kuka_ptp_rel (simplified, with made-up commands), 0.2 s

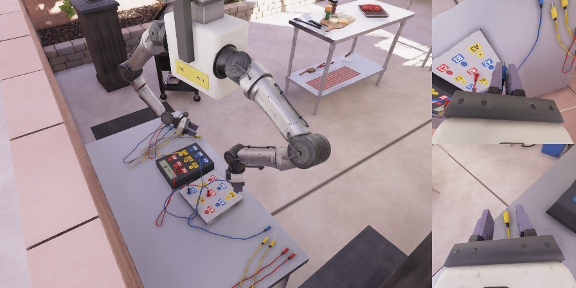R joints 17 50 -111 98 121 -27 44, -42 -175 55, -56 69 -45, 78 63 0, 44. L joints 44 73 -115 135 18 -68 44, 163 344 172, 5 15 -99, 69 71 14, 11. Torso joints 630. Base. Camera 768 846 1163, -50 -53 -68, -71 70 -2

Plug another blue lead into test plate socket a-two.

L: PTP_REL {A1 -1.84, A2 0.19, A3 1.85, A4 0.27, A5 -4.51, A6 4.66, A7 6.84}
L: GRIP(0.0)
